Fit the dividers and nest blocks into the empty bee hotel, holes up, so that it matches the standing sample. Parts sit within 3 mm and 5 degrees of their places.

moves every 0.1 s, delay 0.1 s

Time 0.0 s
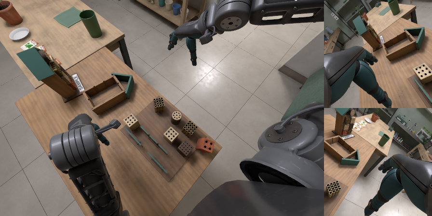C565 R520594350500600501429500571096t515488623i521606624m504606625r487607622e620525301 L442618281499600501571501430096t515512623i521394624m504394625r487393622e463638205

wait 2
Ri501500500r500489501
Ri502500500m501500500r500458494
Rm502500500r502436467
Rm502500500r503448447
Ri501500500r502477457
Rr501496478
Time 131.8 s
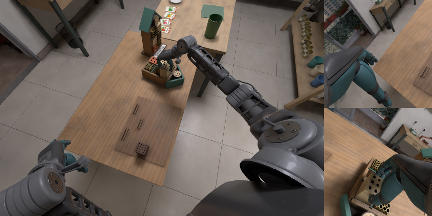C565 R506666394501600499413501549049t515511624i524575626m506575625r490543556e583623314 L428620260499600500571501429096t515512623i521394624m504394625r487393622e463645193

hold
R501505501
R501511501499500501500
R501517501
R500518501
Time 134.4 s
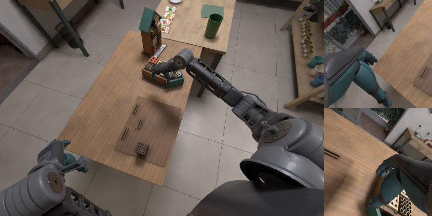C565 R500667370501600499411501545070t515504625i524589626m507589625r490540565e590629305 L428620260499600500571501429096t515512623i521394624m504394625r487393622e463645194

R486500447499497501500
R485500447499497501500
R485500446500497500500
R486500447500497500500
R486500447
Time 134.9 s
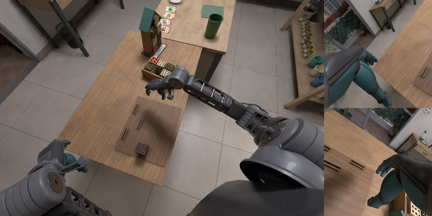C565 R492667342500600499409500541070t515504625i524589626m507589625r490540566e594634296 L428620260499600500571501429096t515512623i521394624m504394625r487393622e463645193

R486500447500497500500
R486500447500497500500
R486500447500497500500
R486500447500497500500e492512478
R486500447499497500500
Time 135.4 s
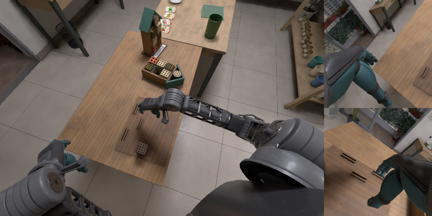C565 R485667315500600500407500537070t515504625i524589626m507589625r490540566e593639287 L428620260499600500571501429096t515512623i521394624m504394625r487393622e463645193

R486500447499497500500
R486500447500497500500
R486500447
R486502449500498500500
R487504453
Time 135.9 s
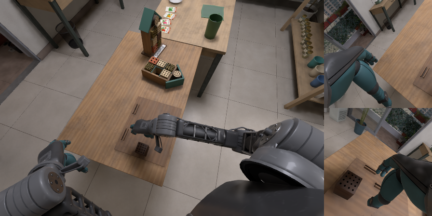C565 R478668288500600500405500533070t515504625i524589626m507589625r490540566e588644275 L428620259499600500571501429096t515512623i521394624m504394625r487393622e463645193

R491510468
R495515483
R499512494
hold
hold
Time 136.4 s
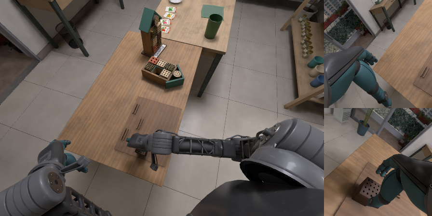C565 R474672276500600500405500532070t515504625i524589626m507589625r490540566e585647268 L428620260499600500571501429096t515512623i521394624m504394625r487393622e463645193

hold
hold
R500508500
R499516500
R500520499500501500500
R500517500
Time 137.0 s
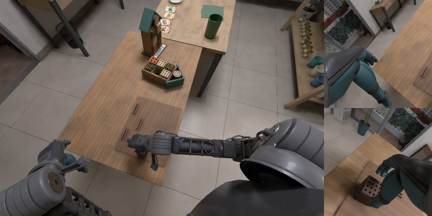C565 R474677276500600500405500532070t515504625i524589626m507589625r490540566e586646267 L428620260499600500571501429096t515512623i521394624m504394625r487393622e463645193

R500511500
hold
hold
hold
Rt500504500i500496500m500495500
hold
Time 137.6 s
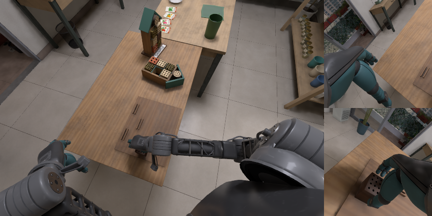C565 R474680276500600500405500532070t515504625i524589626m507589625r490540566e587646267 L428620260499600500571501429096t515512623i521394624m504394625r487393622e463645193

Rt500504500i500496500m500495500
Rt500504500i500495500m500495500
Rt500504500i500495500m500495500
Rt500504500i500495500m500495500
Rt500499500i500495500m500495500
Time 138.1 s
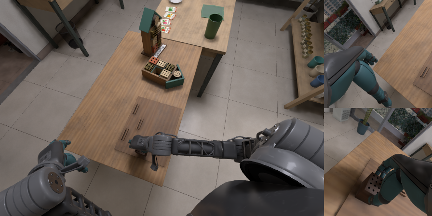C565 R474680276500600500405500532056t515510625i524581626m507581625r490540566e587646267 L428620260499600500571501429096t515512623i521394624m504394625r487393622e463645193

Ri500495500m500495500
Ri500495500m500495500
Ri500494500m500501500
Ri500494500
Rt500503500i499499500m500498500
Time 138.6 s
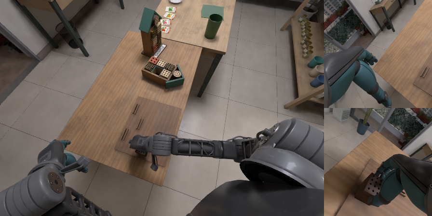C565 R474680276500600500405500532053t515508625i524575626m507577625r490540566e587646267 L428620260499600500571501429096t515512623i521394624m504394625r487393622e463645193

Rt501510499i499498499m500494499r500500498
Rt501516499i499495499m499492499r500500497
R500494500t501516499i499493499m499493499
R500483500t501516499i499491499m500492498r500500497
R500469503m500491498r500500497
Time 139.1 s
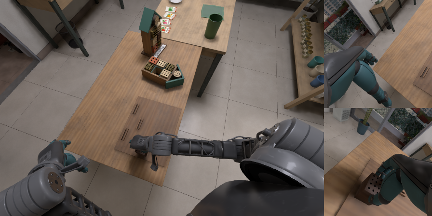C565 R474679276500600500405500532049t515511624i523575626m506575626r490540563e587646267 L428620260499600500571501429096t515512623i521394624m504394625r487393622e463645193

R501457509
R503455520t500516498r500500497
R505461533500501500500
R507471544500502500500r500501497
R507480550500502500500
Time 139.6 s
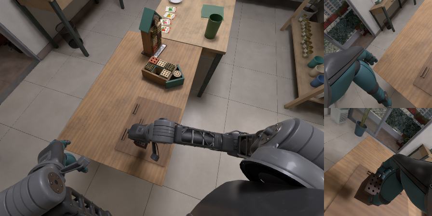C565 R476659286500600500406500533049t515510624i523574626m506574626r490540559e582646272 L428620260499600500571501429096t515512623i521394624m504394625r487393622e463645193

R507487552500502500500
R508491554501503500500r500501498
R508495555
R508498555500502500500
R508499555500503499500r500501499
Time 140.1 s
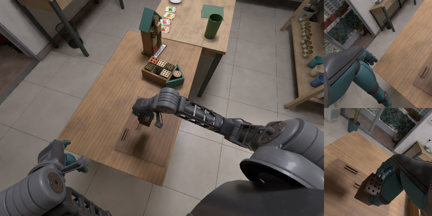C565 R480654313500600500407500537049t515510624i523574626m506574626r490542556e582643284 L428620259499600501571501429096t515512623i521394624m504394625r487393622e463645193

R508499555
R507499554501502500500
R507500555501503500500
R508500555501503500500e494493517
R508500555500503500500
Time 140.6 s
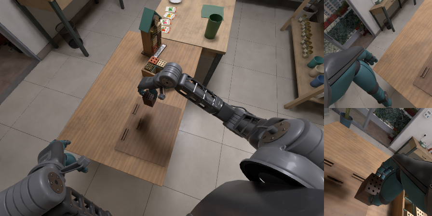C565 R484654341500600500409500541049t515510624i523574626m506574626r490543555e582638295 L428620259499600500571501429096t515512623i521394624m504394625r487393622e463645193

R508499555
R508499555501502500500
R508499555501503500500
R508500554501503500500
R508499555501503500500
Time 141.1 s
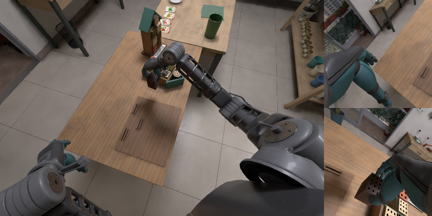C565 R489654369500600500411500545049t515510624i523574626m506574626r490543555e577633305 L428620259499600500571501429096t515512623i521394624m504394625r487393622e463645194

R508499555
R508500554501502500500
R508503552501502500500
R506508542
R504514526500501500500
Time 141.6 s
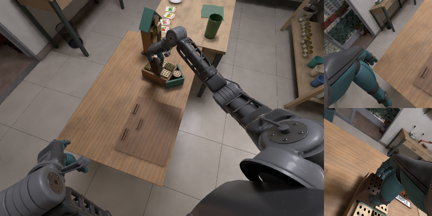C565 R493655397500600500412500548049t515510624i523574626m506574626r490543555e569624316 L428620260499600500571501429096t515512623i521394624m504394625r487393622e463645193

R501515511
hold
hold
hold
R501500500
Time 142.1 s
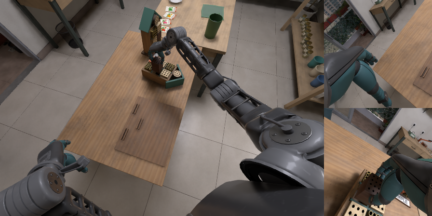C565 R493659401500600500412500548049t515510624i523574626m506574626r490543555e566621319 L428620260499600500571501429096t515512623i521394624m504394625r487393622e463645194

R500502500
R499505501
R499507501
R499507501
R500506500
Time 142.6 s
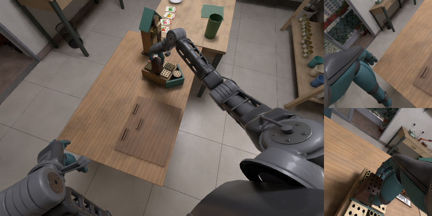C565 R493661401500600500412500548049t515510624i523574626m506574626r490543555e565622318 L428620260499600500571501429096t515512623i521394624m504394625r487393622e463645194

R500505500
R500505500
R499504500
R499504500
R500504500
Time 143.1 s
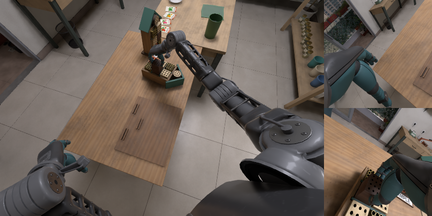C565 R493664401500600500412500548049t515510624i523574626m506574626r490543555e565622318 L428620260499600500571501429096t515512623i521394624m504394625r487393622e463645194

R500504501
R500504501
R500503500500500501500
hold
hold
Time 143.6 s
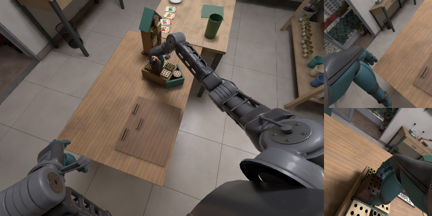C565 R493666401499600500412499548049t515510624i523574626m506574626r490543555e565623318 L428620260499600500571501429096t515512623i521394624m504394625r487393622e463645194

hold
hold
R499505501
R499511501
R499516500
R500518500
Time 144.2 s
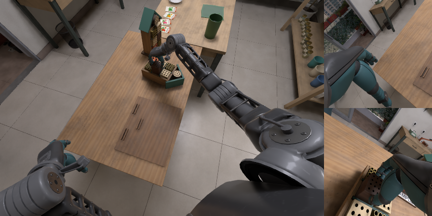C565 R493669401499600500412500548049t515510624i523574626m506574626r490543555e564623317 L428620260499600500571501429096t515512623i521394624m504394625r487393622e463645194

R500519500
R500517501
R500510501t499516498i500492498
hold
hold
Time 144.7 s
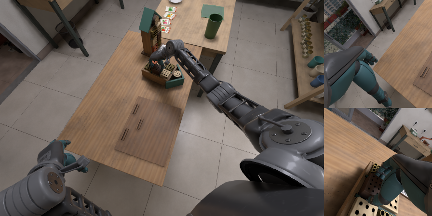C565 R493676402499600500412500548049t515509624i524573626m506573625r490543555e562624317 L428620260499600501571501429096t515512623i521394624m504394625r487393622e463645193

R501504499500500500500t499513499i500495499m500495498
Rt500504500i500498500m500498499
R501503499t500499500i500501500m500501500
R501501499t500497500i500503500m500503500
R501491498t500495500i500505500m500505500
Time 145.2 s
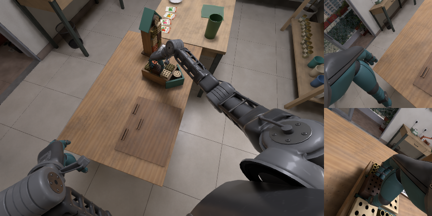C565 R493676402500600499412500548051t515508624i524573625m507574625r490543555e562623317 L428620260499600500571501429096t515512623i521394624m504394625r487393622e463645193

R501479498t500487500i500519500m500519500r500498505
R503464499t500492500i499516500m500516500r500498507
R508455500t500499500m500511500r500498508
R519455498r500499506
R531462495
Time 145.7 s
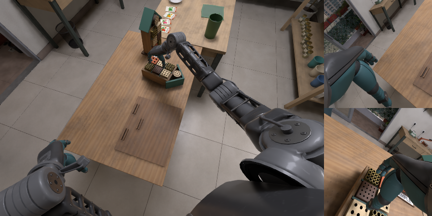C565 R494663401499600500412500548078t515499624i523591625m507591625r490540562e566622318 L428620260499600500571501429096t515512623i521394624m504394625r487393622e463645194

R543476492r500500502
R549488492i500499500
R550496492e535504487
R547499493
R538501494
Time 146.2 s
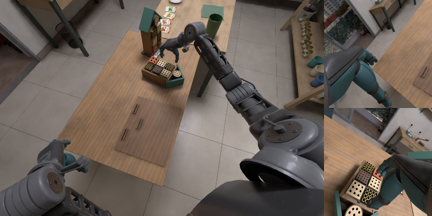C565 R515652400499600500413499549075t515502624i523591625m507592626r490540566e583624316 L427621261499600501570501429096t515512623i521394624m504394625r487393622e462646195

R528501496
R515500499
hold
R499500500
hold
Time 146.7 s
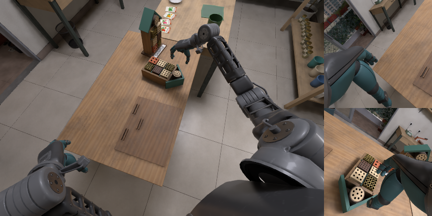C565 R527653398499600500413499549075t515502624i523591625m507592626r490540566e591624312 L427621261499600500570501429096t515512623i521394624m504394625r487393622e462646195

hold
hold
hold
hold
hold
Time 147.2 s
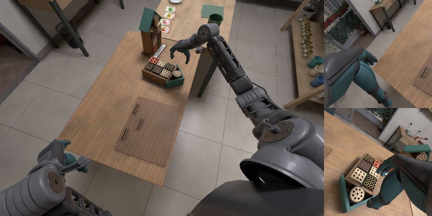C565 R527651396499600500413500548075t515502624i523591625m507592626r490540566e592623311 L428620260499600500571501429096t515512623i521394624m504394625r487393622e463645193

hold
hold
hold
hold
hold
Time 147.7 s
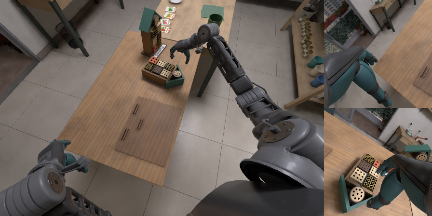C565 R527651396499600500413500548075t515502624i523591625m507592626r490540566e592623311 L428620260499600500571501429096t515512623i521394624m504394625r487393622e463645193

done
